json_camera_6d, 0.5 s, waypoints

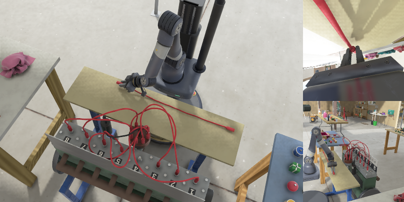R -176 -104 1648, -71 4 70, -42 78 -46, 16. Base. Camera 1419, 4 -50 -87
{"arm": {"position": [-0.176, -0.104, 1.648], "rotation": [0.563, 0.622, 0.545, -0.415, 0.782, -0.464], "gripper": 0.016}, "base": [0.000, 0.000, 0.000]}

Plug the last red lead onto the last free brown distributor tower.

{"arm": {"position": [-0.143, -0.089, 1.555], "rotation": [0.572, 0.813, 0.111, -0.739, 0.569, -0.360], "gripper": 0.000}, "base": [0.000, 0.000, 0.000]}
